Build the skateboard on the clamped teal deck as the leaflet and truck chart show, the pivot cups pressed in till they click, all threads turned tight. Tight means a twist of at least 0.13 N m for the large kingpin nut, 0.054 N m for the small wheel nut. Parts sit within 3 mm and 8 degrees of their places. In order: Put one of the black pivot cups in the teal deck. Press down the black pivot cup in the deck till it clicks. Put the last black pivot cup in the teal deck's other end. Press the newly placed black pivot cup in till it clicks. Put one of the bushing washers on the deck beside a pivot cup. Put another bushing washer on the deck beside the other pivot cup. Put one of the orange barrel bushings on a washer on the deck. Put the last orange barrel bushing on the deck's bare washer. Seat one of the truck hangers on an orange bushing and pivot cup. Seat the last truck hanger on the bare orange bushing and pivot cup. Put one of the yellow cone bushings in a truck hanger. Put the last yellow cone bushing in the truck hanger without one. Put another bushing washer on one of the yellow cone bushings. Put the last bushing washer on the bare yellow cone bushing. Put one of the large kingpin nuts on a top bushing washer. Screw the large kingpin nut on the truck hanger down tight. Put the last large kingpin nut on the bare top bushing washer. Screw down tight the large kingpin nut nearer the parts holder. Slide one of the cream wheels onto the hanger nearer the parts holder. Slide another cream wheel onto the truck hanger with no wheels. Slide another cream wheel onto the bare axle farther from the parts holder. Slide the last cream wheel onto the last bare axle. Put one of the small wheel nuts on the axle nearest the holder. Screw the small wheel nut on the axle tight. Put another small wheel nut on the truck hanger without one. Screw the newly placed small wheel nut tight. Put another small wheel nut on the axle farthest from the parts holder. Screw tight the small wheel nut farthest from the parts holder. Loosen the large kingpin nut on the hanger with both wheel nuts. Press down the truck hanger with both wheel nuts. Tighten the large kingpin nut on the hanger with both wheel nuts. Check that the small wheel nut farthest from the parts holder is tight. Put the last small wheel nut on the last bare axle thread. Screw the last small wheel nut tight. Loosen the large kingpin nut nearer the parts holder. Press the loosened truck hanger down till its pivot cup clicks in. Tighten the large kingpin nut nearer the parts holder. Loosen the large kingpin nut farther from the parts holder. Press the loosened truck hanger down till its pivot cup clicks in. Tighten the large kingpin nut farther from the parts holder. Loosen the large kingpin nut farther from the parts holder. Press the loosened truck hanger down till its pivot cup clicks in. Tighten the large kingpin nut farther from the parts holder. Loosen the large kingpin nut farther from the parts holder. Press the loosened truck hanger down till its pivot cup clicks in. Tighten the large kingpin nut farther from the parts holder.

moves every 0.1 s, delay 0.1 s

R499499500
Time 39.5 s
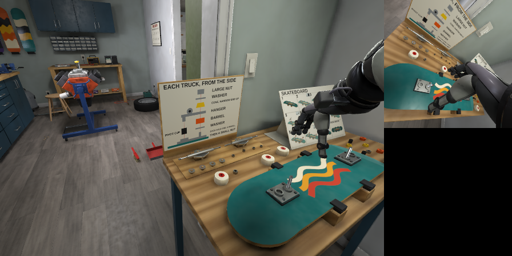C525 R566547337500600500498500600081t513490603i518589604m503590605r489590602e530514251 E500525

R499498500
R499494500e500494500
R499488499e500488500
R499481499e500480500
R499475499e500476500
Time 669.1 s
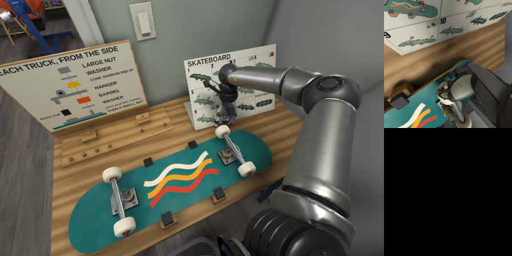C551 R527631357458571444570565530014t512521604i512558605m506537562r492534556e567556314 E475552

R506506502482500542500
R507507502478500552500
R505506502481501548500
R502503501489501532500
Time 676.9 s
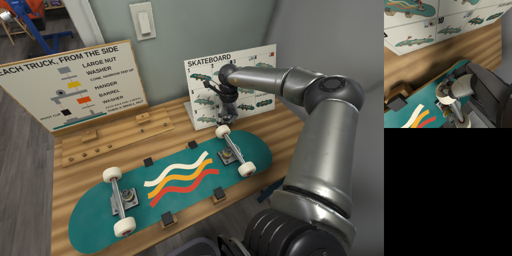C551 R528631357461574445572562531002t512530604i514550605m506538553r492536547e568556314 E475552

R498498498505500488500
hold
hold
R500499499501500498500
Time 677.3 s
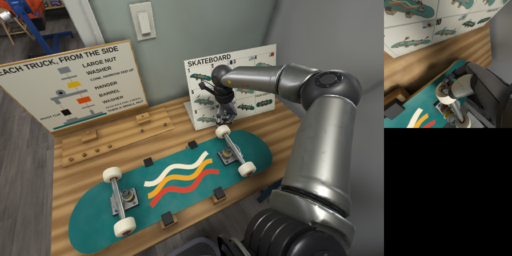C551 R528631357469580449579552534002t512530604i514550605m506538553r492536547e566554314 E475552

hold
hold
hold
R500499499502500497500
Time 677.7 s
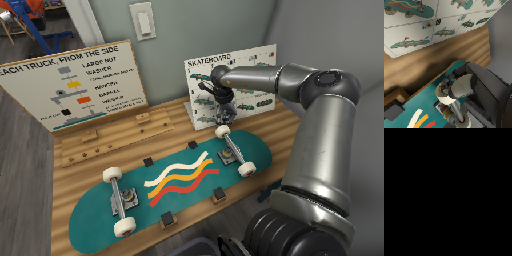C551 R528631357470581449579551534002t512530604i514550605m506538553r492536547e565553315 E475552

R499499498503500493500e491492502
R499499498504500490500
R499498498504500490500
R499499499503500493500
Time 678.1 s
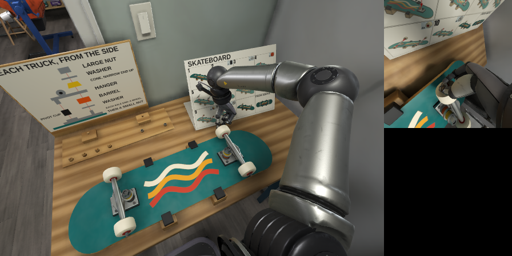C551 R528631357476584452583544535002t512530604i514550605m506538553r492536547e563552315 E475552

hold
R500499499
hold
hold
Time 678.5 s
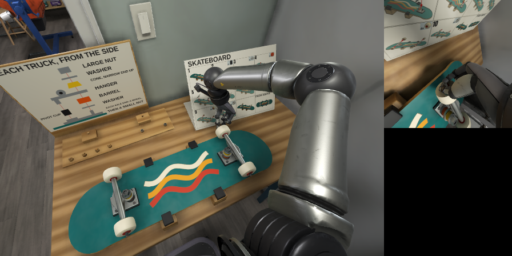C551 R528631357479586453584540536002t512530604i514550605m506538553r492536547e561551315 E475552

R500499498501499497500t504518493
R499499498502499496500
R499499498502500494500
R499499499503500495500
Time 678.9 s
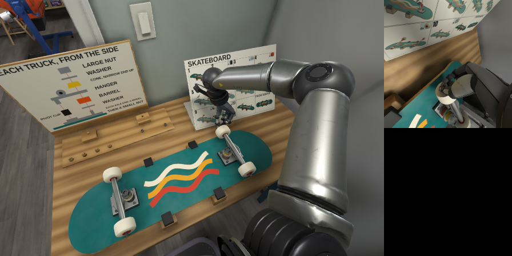C551 R528631357482587454585537537002t512530604i514550606m506538553r492536547e561550315 E475552

R500499499502500496500
hold
hold
R501499500499500504500t503513496i502485494
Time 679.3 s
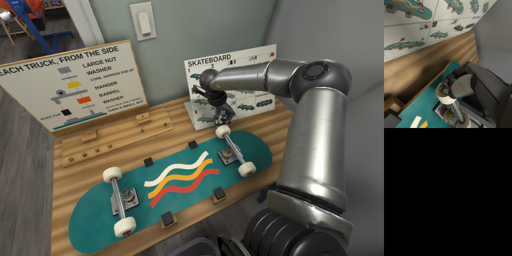C551 R528631357485588456586533538002t512530604i514550605m506538553r492536547e559549316 E475552

R501500500497500508500t501505499i501495499
R501500501495500512500t500499500i500501500
R501500501494500513500t500498500i500502500
R501500501494500513500t500498500i500504500
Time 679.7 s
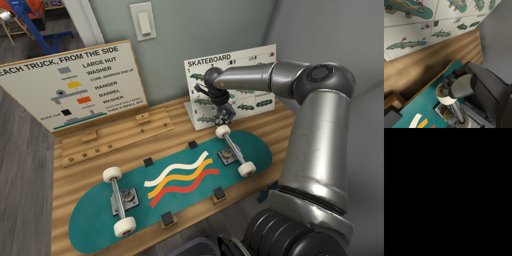C551 R528631357478585452583542536005t512528605i514551606m506538553r492536547e561551316 E475552

R500500501495500512500t500497500i500504500
R500499501497500508500t500494500i499506500m500498503r500499504
Ri499504500m500500505
Rm500500505r500499504
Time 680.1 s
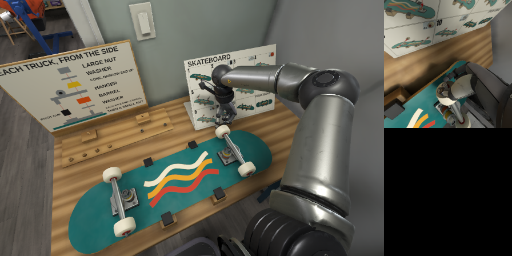C551 R528631358468579448577554534011t512523605i513556606m506537554r492535549e564553315 E475552

Rm499500505r500499504
Rm499499505r500499504
hold
R498497501r500500502
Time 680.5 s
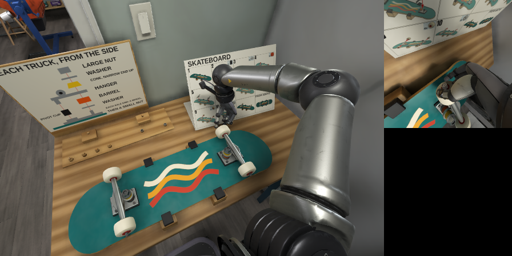C551 R528631358467579448577554533014t512521605i513558606m505536560r492534554e565554315 E475552

R496493506
R494483509m500500501
R494470509
R494464507501499500500
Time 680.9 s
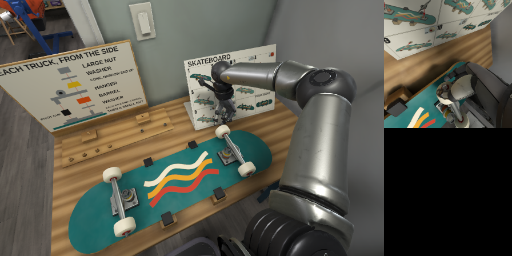C551 R527628360467579448577554533014t512521605i513558606m505536562r492534555e563553315 E475552

R493466504502498500500
R487478503504494500500
R479493505507489500500
R466507508511483500500
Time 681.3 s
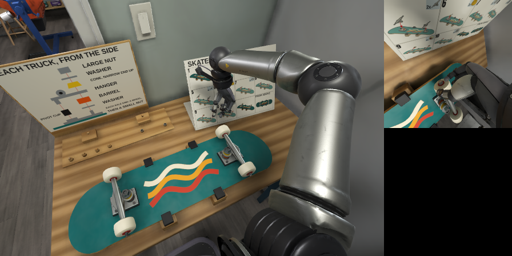C551 R524618362469580449576553538014t512521605i513558606m505536562r492534555e562549315 E475552

R454518511515476500500
R444524513519471500500
R439527514521469500500
R437527514522468500500
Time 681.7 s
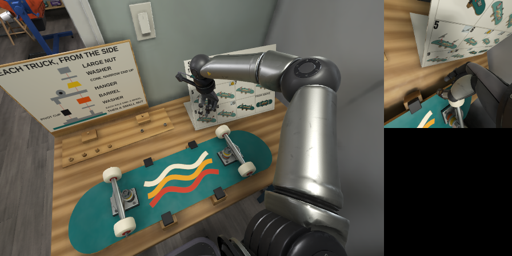C551 R510625366482588456562544565014t512521605i513558606m505536562r492534555e554549317 E475552

R437527514522467500500
R437528513522467500500
R438529513522467500500
R439528513522467500500
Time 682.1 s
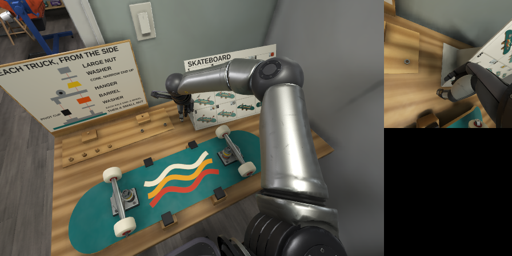C551 R490634372496597475532525592014t512521605i513558606m505536562r492534555e541551320 E475552

R440528513522467500500
R450523511518473501500
R468514506511483501500
hold
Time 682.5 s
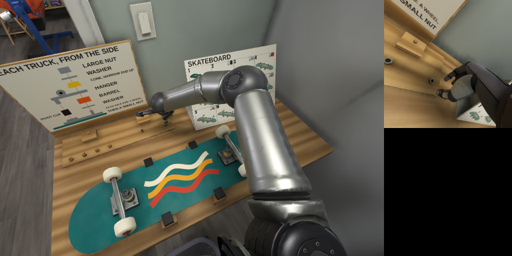C551 R472643376501600497498503600014t512521605i513558606m505536562r492534555e528556322 E475552

hold
hold
hold
hold
hold
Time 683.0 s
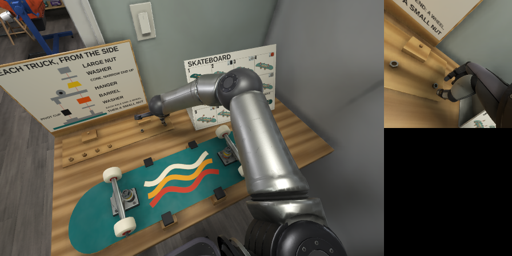C551 R470644377500600499494501600014t512521605i513558606m505536562r492534555e526558322 E475552

hold
R500498499
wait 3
R500510501
R499521503
R499528503
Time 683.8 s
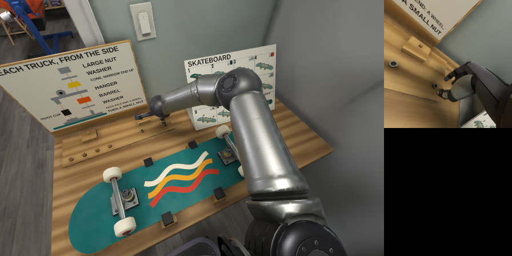C551 R470645378500600500494500600014t512521605i513558606m505536562r492534555e525558322 E475552

R499526502
R500516500501500500500
R500508499
hold
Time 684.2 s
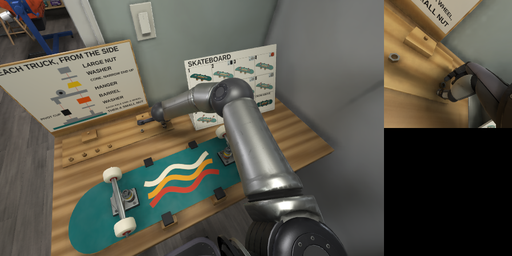C551 R470653378500600500494500600014t512521605i513558606m505536562r492534555e523564322 E475552

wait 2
R500501499
R500502499
Ri500500499
hold
Rt501501500
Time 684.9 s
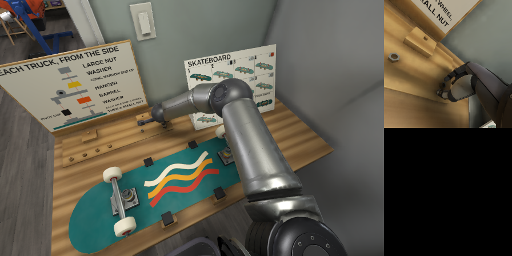C551 R470653379500600500494500600014t512521604i513558605m505536562r492534555e522564323 E475552

hold
Ri500500501
hold
Rt501505500i500497500
Ri500495500
Rt500505500
Rt500505500i500496500
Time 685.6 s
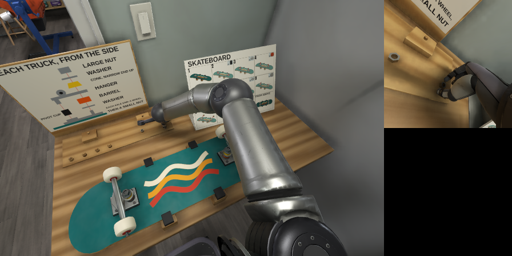C551 R470653379500600500494500600011t512522605i513556605m505536562r492534555e522564323 E475552

Rt500506500i500495500
Rt500506500i500495500
Rt500507499i500495500
Rt501509499i501495500
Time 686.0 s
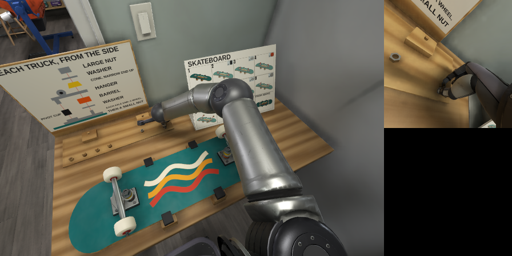C551 R469653379500600500494500600007t512524605i513551606m505536562r492534555e522564323 E475552

Rt501508499
Rt501508498i501495498
Rt501512496i501491496m500500498r500500498
Rt502515495i502488495m500500497
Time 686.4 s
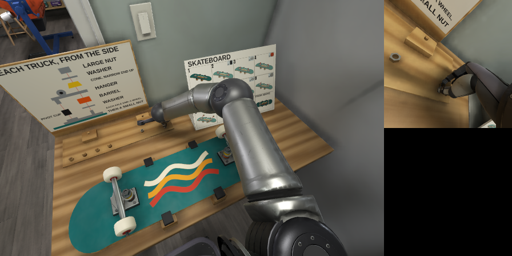C551 R469653379500600500494500600004t512526606i514548606m505536562r492534555e522564323 E475552

R501499500i502489496r500500497
R501492500t502515495m500500497
R500481500m500500497r500500498
R500467500r500500498
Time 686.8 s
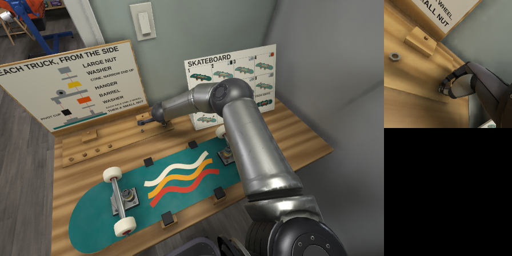C551 R470653378500600500494500600002t512528605i514548605m505536559r492534553e523564322 E475552

R499457498
R500450498t501513496m500500497r500500498
R499457498
R500472499r500500498
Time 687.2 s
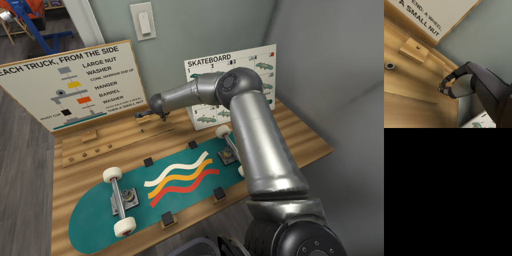C551 R470641378500600500495500600002t512528605i514548606m505536557r492534551e526556322 E475552

Rt502513496m500501498r500501498
R499496499
hold
hold
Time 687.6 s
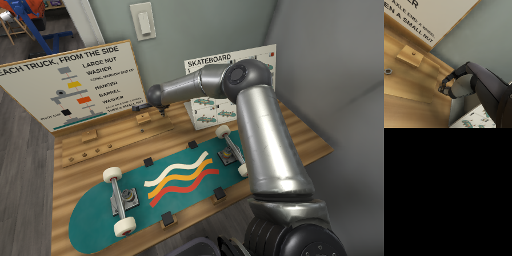C551 R470634378500600500494500600002t512528605i514548606m505537554r492535548e528552321 E475552

Rm500500499r500501499
hold
R500499499 B495501500
B485502500
B473504499
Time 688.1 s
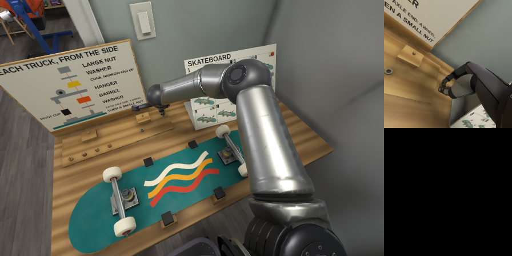C552 R470634378500600500494500600002t512528605i514548606m505538553r492536547e528552320 E475552

B463505499
B454507499
B447507499
B440508499
